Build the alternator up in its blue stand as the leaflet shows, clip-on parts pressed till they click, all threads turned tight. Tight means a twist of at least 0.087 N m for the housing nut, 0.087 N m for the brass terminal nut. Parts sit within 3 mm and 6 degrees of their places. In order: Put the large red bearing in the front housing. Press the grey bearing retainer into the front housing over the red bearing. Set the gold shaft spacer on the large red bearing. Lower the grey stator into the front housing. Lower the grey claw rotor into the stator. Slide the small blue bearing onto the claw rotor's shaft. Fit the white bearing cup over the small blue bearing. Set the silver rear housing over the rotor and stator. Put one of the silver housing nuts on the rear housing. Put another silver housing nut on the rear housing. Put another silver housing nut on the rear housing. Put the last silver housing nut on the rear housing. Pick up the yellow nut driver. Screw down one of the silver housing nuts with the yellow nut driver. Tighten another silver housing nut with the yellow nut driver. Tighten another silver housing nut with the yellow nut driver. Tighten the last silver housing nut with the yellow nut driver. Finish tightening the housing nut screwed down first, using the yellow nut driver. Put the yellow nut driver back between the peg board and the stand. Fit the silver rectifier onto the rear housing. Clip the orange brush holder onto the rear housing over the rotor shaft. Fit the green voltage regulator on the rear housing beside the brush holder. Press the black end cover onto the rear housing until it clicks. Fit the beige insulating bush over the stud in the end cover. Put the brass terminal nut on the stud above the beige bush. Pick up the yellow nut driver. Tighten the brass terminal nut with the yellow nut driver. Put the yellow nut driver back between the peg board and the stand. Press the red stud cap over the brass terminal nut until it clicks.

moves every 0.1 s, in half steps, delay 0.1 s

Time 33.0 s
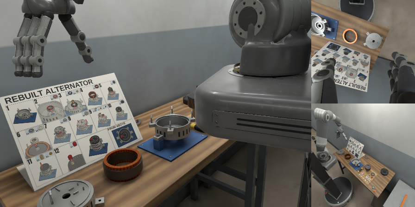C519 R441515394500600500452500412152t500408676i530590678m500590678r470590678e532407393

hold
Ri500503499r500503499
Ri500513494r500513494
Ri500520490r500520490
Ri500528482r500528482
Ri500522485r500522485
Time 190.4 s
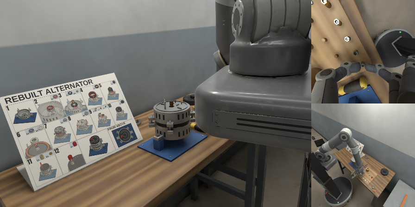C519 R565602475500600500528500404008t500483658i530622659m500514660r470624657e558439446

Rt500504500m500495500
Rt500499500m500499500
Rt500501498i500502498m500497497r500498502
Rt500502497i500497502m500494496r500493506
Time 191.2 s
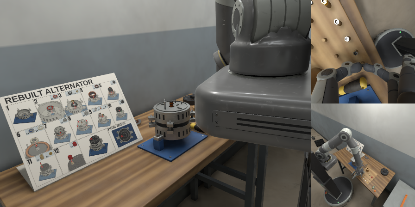C519 R565602475500600500528500404003t500485658i530612667m500511660r470615665e558439446

Ri500493504r500492505
Ri500492505m500494497r500492505
R500496500i500492505r500492505
R497486499i500493504r500492505
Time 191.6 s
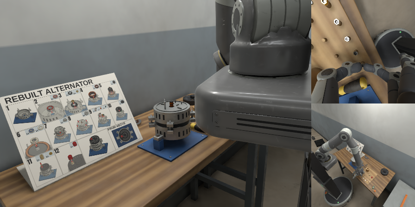C519 R565602475500600500528500404003t500485658i530605672m500511660r470606670e558439446

R497476497i500496502r500492504
R490466495
R478458490i500498501
R463452485500502500500i500498501r500497501
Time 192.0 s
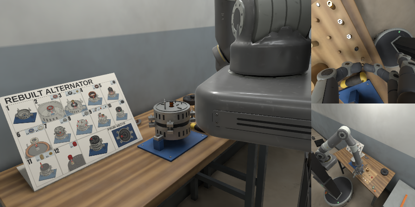C519 R564596475500600500528500404003t500485658i530599675m500511660r470598675e556435443

R449446479500504500500
R436446470500504500500e454456448
R431448468499504498500e452458444
R426450467498506501500e450460443
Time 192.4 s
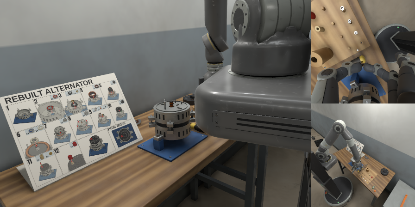C519 R551584469500600501525501403003t500485658i530598675m500511660r470595676e547425432

R424450468498506501500e453464440
R431456470e454470441
R443466472500502500500e454480448
R456478481500504500500e460488462
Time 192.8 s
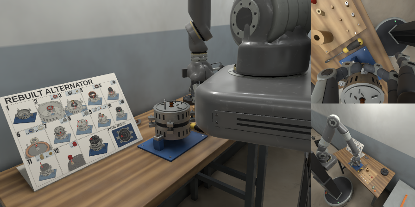C519 R536574462500600501522501402003t500485658i530598675m500511660r470595676e537417419

R468488487e472494478
R481496494e482500489
R493502498498500501500e489504497
Re492504502
